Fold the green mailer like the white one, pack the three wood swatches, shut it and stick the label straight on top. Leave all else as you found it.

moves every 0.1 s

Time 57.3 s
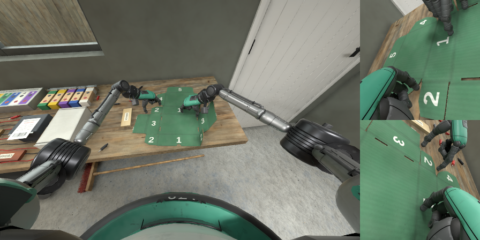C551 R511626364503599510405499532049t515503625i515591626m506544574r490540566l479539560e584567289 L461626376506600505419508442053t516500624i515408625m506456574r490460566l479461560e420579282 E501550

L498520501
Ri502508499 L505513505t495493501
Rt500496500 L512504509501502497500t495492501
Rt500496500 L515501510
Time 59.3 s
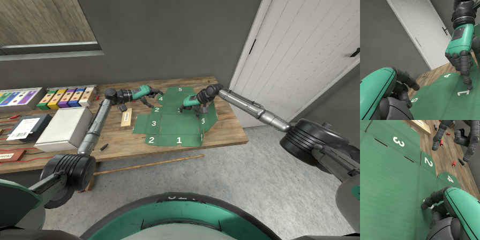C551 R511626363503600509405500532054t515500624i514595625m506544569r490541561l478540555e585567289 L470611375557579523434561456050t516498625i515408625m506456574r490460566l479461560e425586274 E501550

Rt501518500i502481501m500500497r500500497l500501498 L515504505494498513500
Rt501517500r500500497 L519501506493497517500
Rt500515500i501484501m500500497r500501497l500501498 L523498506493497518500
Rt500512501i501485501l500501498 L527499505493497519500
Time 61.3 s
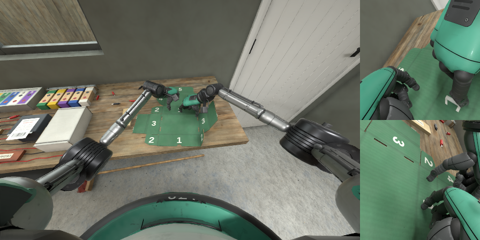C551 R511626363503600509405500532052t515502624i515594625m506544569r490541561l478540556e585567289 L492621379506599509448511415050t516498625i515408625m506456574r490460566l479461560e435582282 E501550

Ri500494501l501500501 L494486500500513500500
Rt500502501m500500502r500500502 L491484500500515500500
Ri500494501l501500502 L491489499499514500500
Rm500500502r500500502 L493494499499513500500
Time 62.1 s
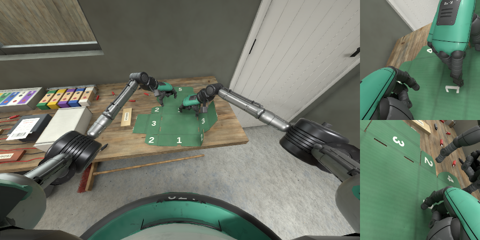C551 R511626363504600509405500532052t515502625i515594625m506544572r490541564l479540558e585566289 L484614377508599507420510440050t516498625i515408625m506456574r490460566l479461560e427577285 E501550

Ri500493501 L483503502
Rt500504500m500500499r500500499l500500499 L489503503
Rt500503500 L495503503
Ri501494501 L499502502500500500500
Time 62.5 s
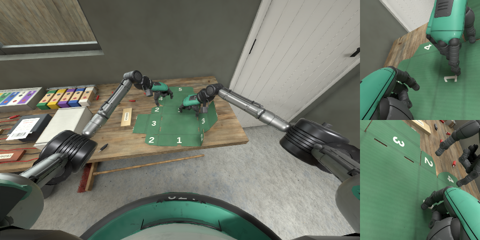C551 R511626363503600509405500532052t515502624i514594625m506544571r490541563l479540557e585567289 L480614376508599506418510444050t516498625i515408625m506456574r490460566l479461560e425576285 E501550

hold
Rm500500501r500500501l501500501
Rt500502501
Ri500495501 L501502503
hold
Rt500502500
Rt501504500i501493501
Rt501507500i501490501m500500499r500500499l500500499
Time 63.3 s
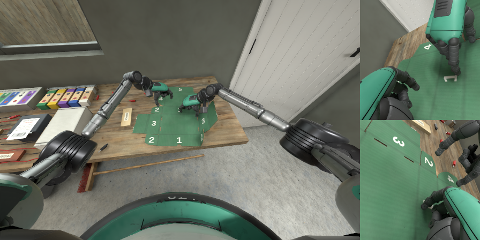C551 R511626363503600509405500532052t515502624i514594625m506544572r490541564l479540558e585566289 L480614376508599506418511444050t516498625i515408625m506456574r490460566l479461560e425577285 E501550

Rt501506500i501491501m500500497r500500497l500500498
Rt500505500i500492501
hold
Rt500504501i500493501 L500501503
Rm500500501r500500501 L500494503
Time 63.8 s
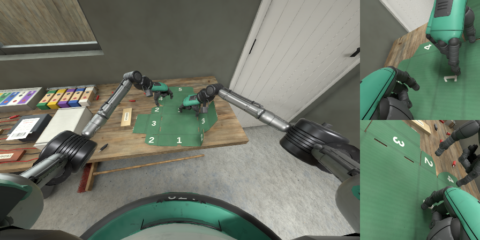C551 R511626363503600509405500532052t515502624i514594625m506544569r490541561l479540556e585567289 L480614376508599506418511444050t516498625i515408625m506456574r490460566l479461560e425577285 E501550

Rt501503501i501494501l500500501 L500485503
Rm500500502r500500502 L497476501
L492474499
Rt500502500m500500502l501500501 L482486496
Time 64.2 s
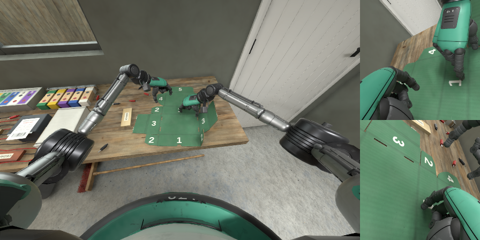C551 R511626363503600509405500532052t515502624i515594625m506544570r490541563l478540557e585566289 L479606376508599507418511444050t516498625i515408625m506456574r490460566l479461560e423575286 E501550

Ri500495501r500500501 L474502493
L468514491
Rl500500501 L469517491
L474523496
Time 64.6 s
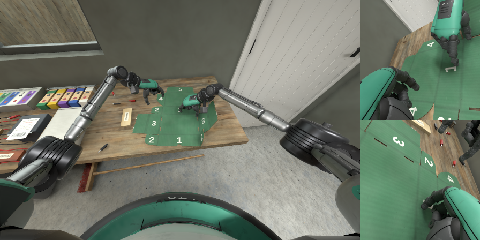C551 R511626363503600509405500532052t515502624i514595625m506544572r490541564l479540558e585567289 L467607372508599507418511444050t516498625i515408625m506456574r490460566l479461560e416577280 E501550

Rm500500501 L480528502
Rr500500501 L487533508
L494535512
L498532511
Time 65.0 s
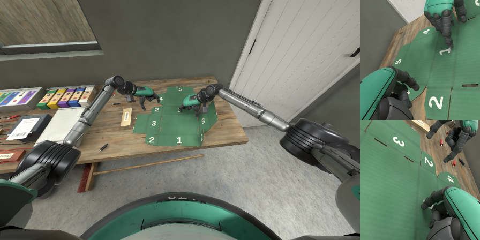C551 R511626363503600509405500532052t515502624i514595625m506544573r490541565l479540558e585567289 L461619373509599506418511444050t516498625i515408625m506456574r490460566l479461560e416578279 E501550

L499527509
L499521506
L500517504
L500519501t498499500
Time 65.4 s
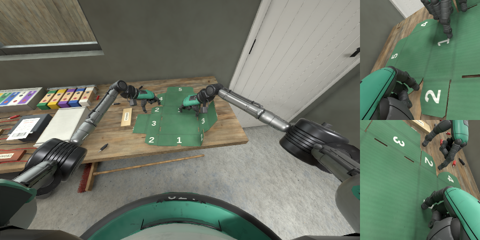C551 R511626364504600509405500532052t514503624i514595625m506544573r490541565l479540558e584567289 L460625376508599506418510444053t517500624i515408625m506456574r490460566l479461560e419578281 E501550

Rt501500500i501496501 L499521501
Lt497497500
L498521500t497496501
hold
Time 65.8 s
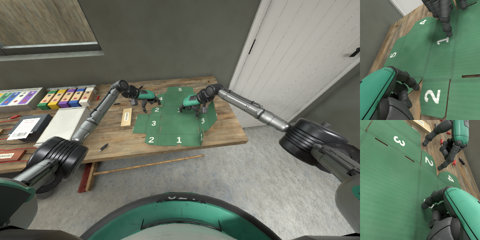C551 R511626364504599509405501532051t514503624i514596624m506544573r490541565l479540558e584567290 L460626376506600505418508443053t517501624i515408625m506456574r490460566l479461560e419578282 E501550

Lt496495501
hold
Lt496494501
hold
Lt496493501
hold
hold
Lt495492501
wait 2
L508511505t495491500
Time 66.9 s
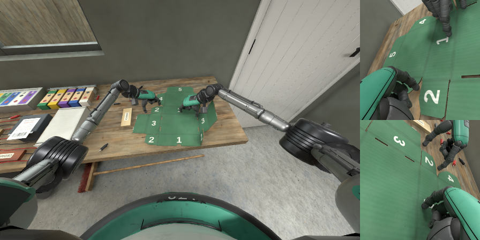C551 R511626364504599509405501532051t514503624i514596624m506544573r490541565l479540558e584567290 L460626376505600505418507443053t516500624i515408625m506456574r490460566l479461560e419578282 E501550

L517503509
L519501509
Rt501501501i501494501 L514501506t499491500
L508502502t501496500
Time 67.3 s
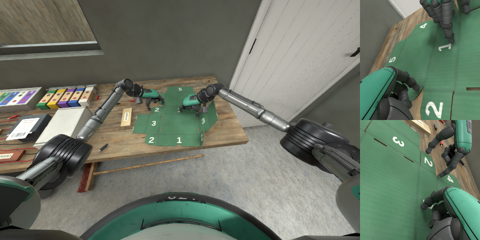C551 R511626363503600509405500532052t515502624i515594625m506544573r490541565l479540558e585566288 L466625377507600505418509444047t511494624i515408625m506456574r490460566l479461560e422578282 E501550

Ri500496501 L507501501501500497500t502498500
L503498501503500491500t504500501
Rt501504500i501493501m500500499r500500499 L500495501505500485500t505501501
Rt501508500i501490501m500500497r500500497l500500498 L496492500507501481500t506501501
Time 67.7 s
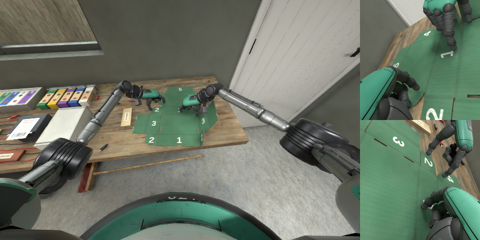C551 R511626363503600509405500532052t515502625i515594625m506544573r490541565l479540558e585566289 L468624377518598510419520444048t510495624i515408625m506456574r490460566l479461560e422580280 E501550

Rt501511500i501486501 L496491499507501481500t507501500
Rt500510500i501487501m500500497r500500497l501501498 L495490499507502481500t507500500
Rt500508501i500489501m500500497r500500497l501501498 L496490500507502481500t506499500
Rt500506501i500491501m500500497l501501498 L497489500507503481500t502500500
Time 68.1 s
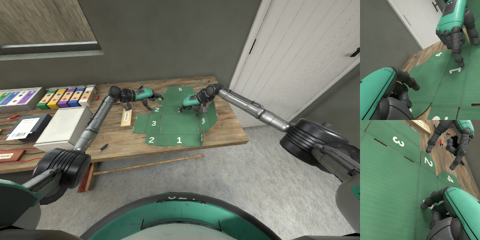C551 R511626363503600509405500532052t515502624i514594625m506544569r490541561l479540556e585567289 L467619376543588519427546450049t517497624i515408625m506456574r490460566l479461560e421584275 E501550

Rt501505501i501492501r500501498l500500498 L499487500506503483500t498501500
Rt501504500i501493501m501500500r500501500l500499500 L503487501504502489500
Rm500500502r500500501 L508489501t498501500
Rt500505500i500492501 L511493502
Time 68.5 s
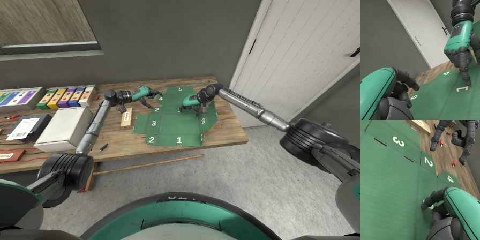C551 R511626363503600509405500532052t515502624i515594625m507544568r490541560l479540555e585567289 L468613375557579523434561456050t515498624i515408625m506456574r490460566l479461560e423585274 E501550

Rt500504500i500493501r500500502l500500501 L511498503499500501500
Rm500500501 L512501504496499507500
Rt501503501i501494501m500500501r500500502l500500501 L514502505494497514500
Rm500500502l501500501 L519500506493497518500
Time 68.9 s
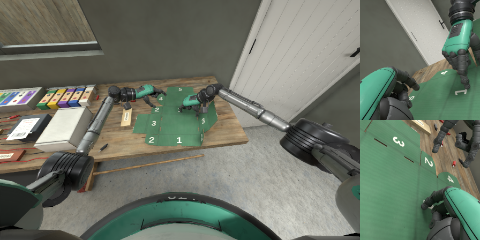C551 R511626363503600509405500532052t515502624i514594625m506544570r490541562l478540556e585567289 L473612375549585520430553452051t515498624i515408625m506456574r490460566l479461560e423585275 E501550

Rl501500502 L524498505493497519500
Rt500502500m500500502r500499501 L528499506492498519500
Rr500499501 L528502505492497518500
Rt500503500 L522505505494495513500
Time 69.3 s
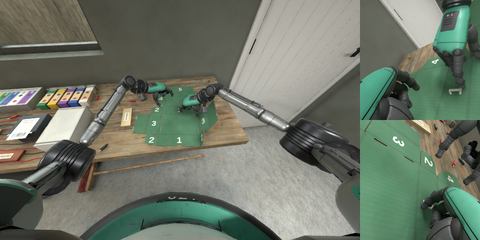C551 R511626363503600509405500532052t515502624i515594625m506544572r490540563l479540558e585567289 L482612376525596512421528445051t515498624i515408625m506456574r490460566l479461560e425580281 E501550

L515506506496492507500
Rt500502500 L510506506496490504500
L509506506497490504500
Rr500500501 L509507506497490504500
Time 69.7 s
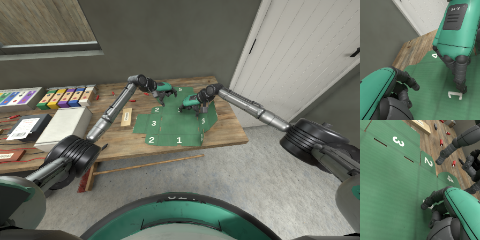C551 R511626363503600509405500532052t515502624i515594625m506544572r490540564l479540558e585567289 L487613377516598509427518435051t515498624i515408625m506456574r490460566l479461560e428580283 E501550

Ri500495501 L509509506498490504500
Rm500500501 L507509506498489504500
L507511505498489504500
L507514505499486503500
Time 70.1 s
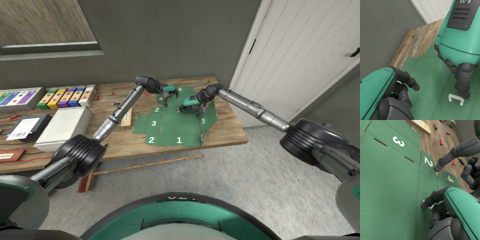C551 R511626363503600509405500532052t515502624i514595625m506544573r490540564l479540558e585567289 L490616379509599508436512424051t515498624i515408625m506456574r490460566l479461560e431580284 E501550

Rt501501501i501496501 L507517505499485502500
L506515504500489501500
L503510504
L502506503
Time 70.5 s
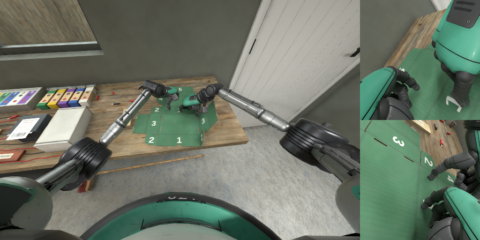C551 R511626363503600509405500532052t515502625i515595625m506544573r490540564l479540558e585566289 L492621380506599509448511415051t515498624i515408625m506456574r490460566l479461560e435582283 E501550

Rt500502500 L500502502500502501500
Rt500503500i500494501m500500499r500500499 L497493501500507501500e491494504
Rt500504500i500493501m500500498r500501498l500500499 L493485500499513500500
Rm500500497l500500498 L491484500499515499500
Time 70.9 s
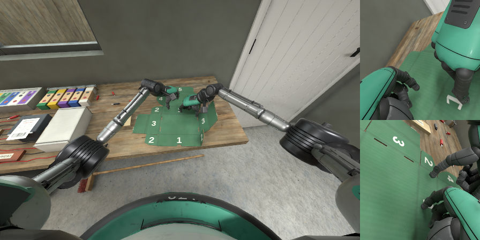C551 R511626363503600509405500532052t515502624i515595625m506544572r490540564l479540558e585566289 L491618379506599509441511420051t515498624i515408625m506456574r490460566l479461560e432580284 E501550

L492491499499514500500
Rt500503500m500500499 L493495499500513500500
Ri501494501m500500501l500500501 L492495499499513500500
Rr499500501 L487496499499514500500
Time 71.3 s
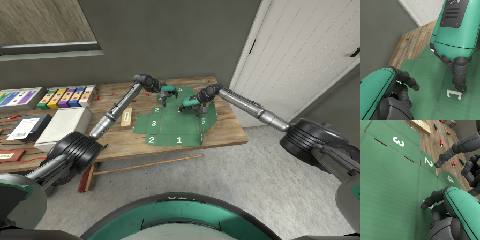C551 R511626363503600509405500532052t515502624i514595625m506544570r491541563l479540556e585567289 L488615377507599508427511433051t515498624i515408625m506456574r490460566l479461560e428578285 E501550

L483497499499514500500
Rt500502501m500500501 L482501500500510500500
L483503502
Rt500501501i500496501m500500501r500499501l501500501 L490504503
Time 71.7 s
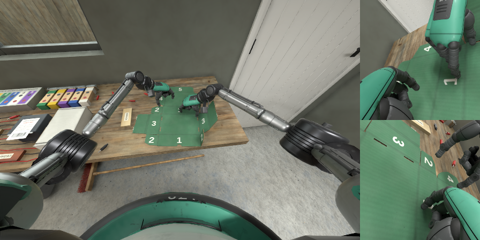C551 R511626363503600509405500532052t515502624i515594625m506544571r490541563l478540557e585567289 L481614376508599507418511444051t515498624i515408625m506456574r490460566l479461560e425576285 E501550

hold
Rm500500501 L500502503499500500500
Rt501505500i501493501
Rt501509500i501488501m500500497r500501498l500500498
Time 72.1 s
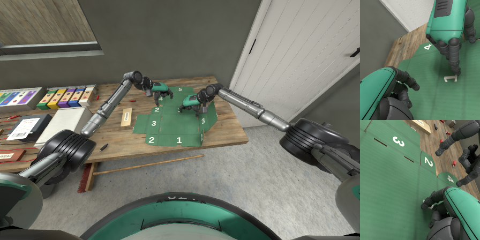C551 R511626363504600509405500532052t515502625i514594625m506544572r490540564l479540558e585566289 L480614377508599506418510444051t515498624i515408625m506456574r490460566l479461560e424576285 E501550

Rt501511500i501486501r500500497
Rl500500498
Rt501508500i501489501m500500497r500500497l501501498
Rt501506500i501491501m500500497l501501498
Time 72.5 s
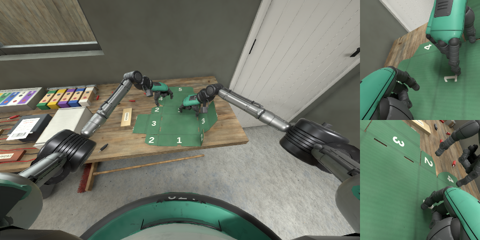C551 R511626363503600509405500532052t515502624i515594625m506544569r490540561l479540556e585567289 L480614377508599506418510444051t515498624i515408625m506456574r490460566l479461560e425576285 E501550

Rr500501498l500501498
Rt500505501i500492501m501500500
Rt500504501i500493501m500500502r500501501l500499501
Rt500503501m500500503r500500502
Ri501494501l501499502
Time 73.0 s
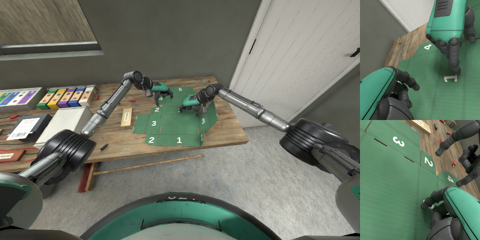C551 R511626363503600509405500532052t515502624i514594625m506544569r490541561l478540555e585567289 L480614377508599506418510444051t515498624i515408625m506456574r490460566l479461560e425576285 E501550

Rt501502500i501496501m500500502r500500502l501500502 L500501502
Rm500500502r500500502 L500494502
Rm500500502l500500502 L500485502
Rt500501500r500500502 L497476502
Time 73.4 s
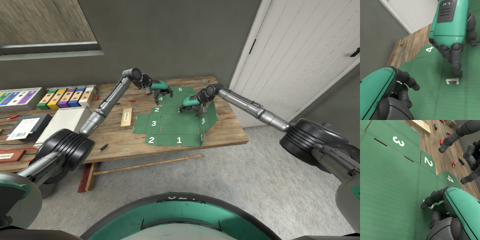C551 R511626363503600509405500532052t515502624i515595625m506544571r490541563l479540557e585567289 L480610376508599506418510444051t515498624i515408625m506456574r490460566l479461560e424575286 E501550

Rm500500501 L492475500
Rm500500501 L482486496
L474502492
L468514491
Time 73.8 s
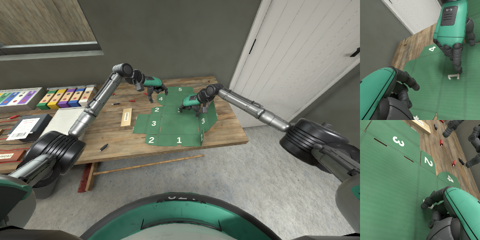C551 R511626363503600509405500532052t515502624i515595625m506544572r490541564l479540558e585567289 L471605373508599506418510444051t515498624i515408625m506456574r490460566l479461560e418575284 E501550

L468518492
L473523496
L480529501
L488533508
